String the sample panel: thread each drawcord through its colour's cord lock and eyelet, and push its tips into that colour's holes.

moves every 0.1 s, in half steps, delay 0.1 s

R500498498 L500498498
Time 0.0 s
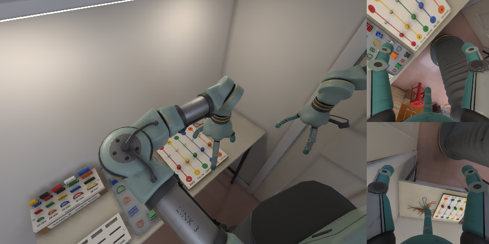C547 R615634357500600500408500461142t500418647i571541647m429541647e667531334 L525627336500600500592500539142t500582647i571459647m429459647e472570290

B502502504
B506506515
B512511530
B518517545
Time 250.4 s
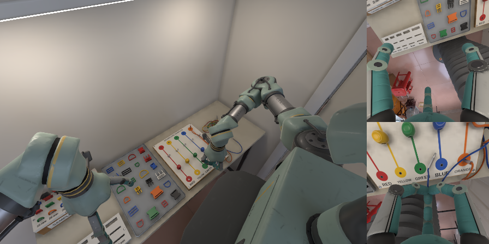C547 R532679346500600500600500500000t500493634i507504634m494504634e582604392 L447617281500600500561500579142t500582647i571459647m429459647e424562215

R505506494500492500500
hold
hold
hold
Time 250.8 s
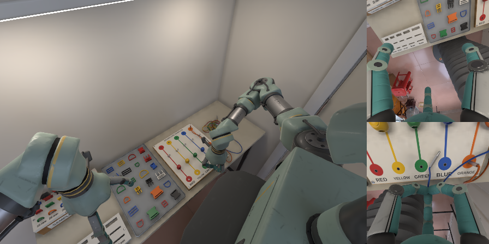C547 R533681345500600500600500509000t500493634i507504634m494504634e582605392 L447617281500600500561500579142t500582647i571459647m429459647e424562215

hold
Rt500505497i494496496m506496496
Rt500500498i499499497m501499497
Rt500493499i504502498m495503498
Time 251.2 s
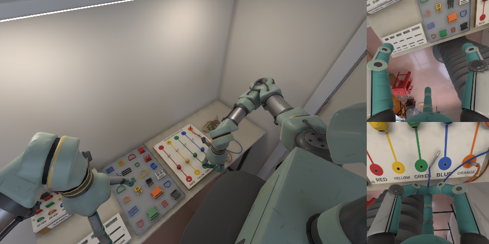C547 R533681345500600500600500509000t500493634i507504634m494504634e582605392 L447617281500600500561500579142t500582647i571459647m429459647e424562215

Rt500491500i507504499m492504499
Rt500492500i507504500m492504500
hold
Ri502501500m498501500
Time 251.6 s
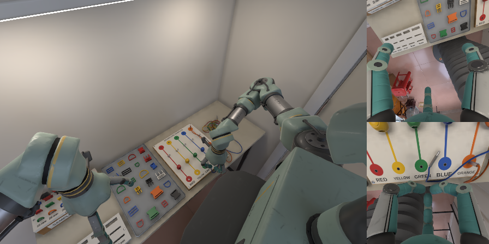C547 R533681345500600500600500508014t500485633i513507632m488507632e582605392 L447617281500600500561500579142t500582647i571459647m429459647e424562215

hold
R499498502
R498498510
R498502519
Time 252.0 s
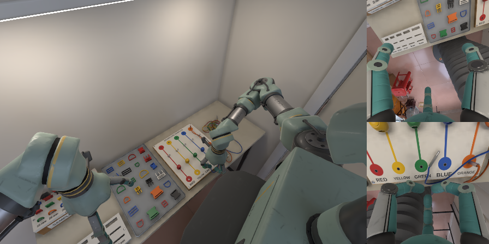C547 R533681345500600500600500509017t500484633i514508632m486508632e582605392 L447617281500600500561500579142t500582647i571459647m429459647e424562215

R497508527
R497514531
R498514530
R497510521
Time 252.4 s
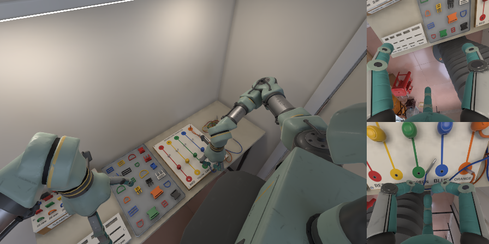C547 R532683350500600500600500508017t500483633i514508632m486508632e584604392 L447617281500600500561500579142t500582647i571459647m429459647e424562215

R500504511
hold
hold
hold
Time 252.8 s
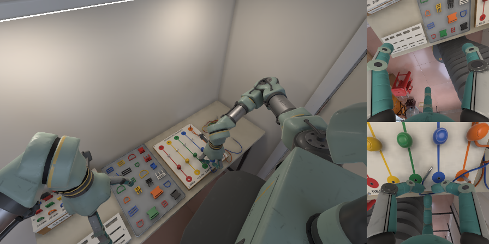C547 R531685353500600500600500509017t500483633i514508632m486508632e586604391 L447617281500600500561500579142t500582647i571459647m429459647e424562215

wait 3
R490512508500502500500
R480528520500504500500
R482534520
R491530511
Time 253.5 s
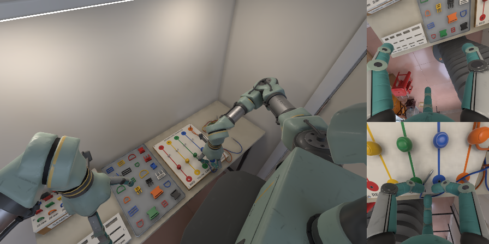C547 R530687354500600500600500507017t500483633i514508632m486508632e585605391 L447617281500600500561500579142t500582647i571459647m429459647e424562215

R497516503
R501506498
hold
hold
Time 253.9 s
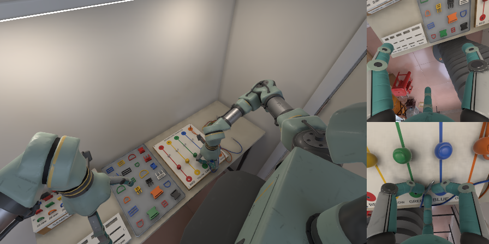C547 R528691356500600500600500507017t500484632i514508632m486508632e584607391 L447617281500600500561500579142t500582647i571459647m429459647e424562215

hold
Rt500504500i497498500m503498500
Rt500505500i496498500m504498500
hold
Rt500504500i496498500m504498500
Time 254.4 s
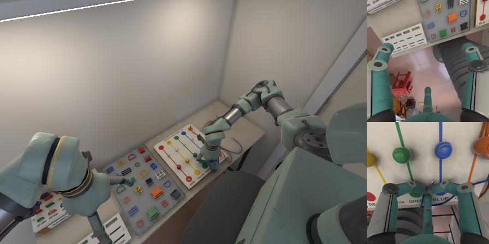C547 R529691356500600500600500507012t500487632i513507632m487507632e584607391 L447617281500600500561500579142t500582647i571459647m429459647e424562215

Rt500499500i496498500m504498500
Ri496498500m500500501
Ri496497500m499500500
Ri496497500
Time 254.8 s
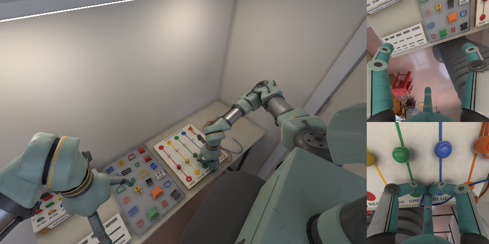C547 R529691356500600500600500507007t500487633i509505633m490506633e584607391 L447617281500600500561500579142t500582647i571459647m429459647e424562215

Ri496497500
Ri496497500
Ri496497500
Rt500502499i499498498m502499499
Rt500504498i497497496m505497497
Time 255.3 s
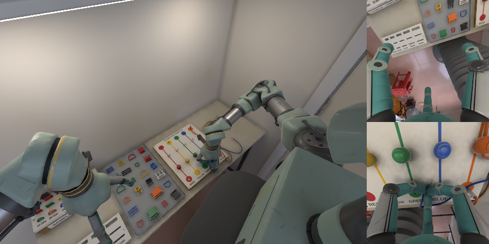C547 R529691356500600500600500507005t500486633i504503633m489506633e584607391 L447617281500600500561500579142t500582647i571459647m429459647e424562215

Ri497497496
hold
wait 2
R501496498
R501492498
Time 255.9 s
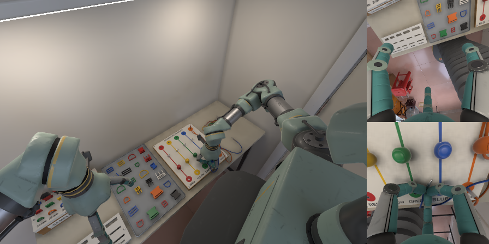C547 R529691356500600500600500507003t500487632i504504632m491505632e584607391 L447617281500600500561500579142t500582647i571459647m429459647e424562215

R501488498
R500484500500498500500
R503480512500480500500
R506480525500460500500
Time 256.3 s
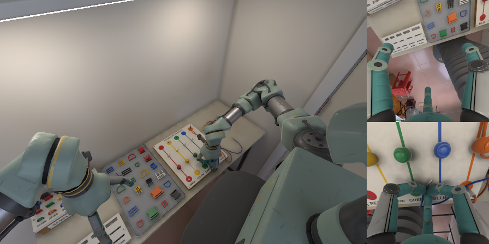C547 R529690356500600500600500507003t500487632i504504632m491505632e584607391 L447617281500600500561500579142t500582647i571459647m429459647e424562215

R506486536500452500500
R503494537500456500500
R500502535500472500500
R495506526
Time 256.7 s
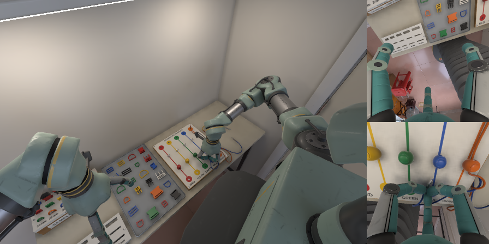C547 R529688362500600500595500532003t500487632i504504632m491505632e587602392 L447617281500600500561500579142t500582647i571459647m429459647e424562215

R495506515
R498502505
hold
hold
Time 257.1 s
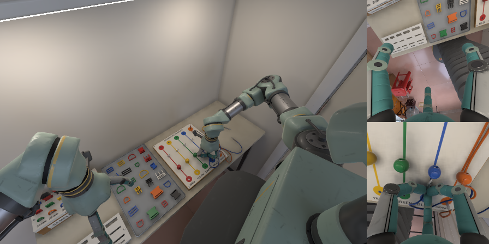C547 R529689366500600500593500537003t500487632i504504632m491505632e588602392 L447617281500600500561500579142t500582647i571459647m429459647e424562215

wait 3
R497496501e492492503
R494496504500502500500
R493498506
R495498506
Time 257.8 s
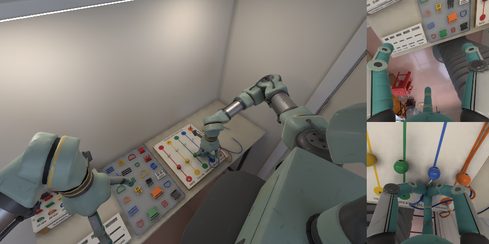C547 R528689366500600500593500537003t500487632i504504632m491505632e587601392 L447617281500600500561500579142t500582647i571459647m429459647e424562215

R499498508
R500496509
R501496507
R499496506
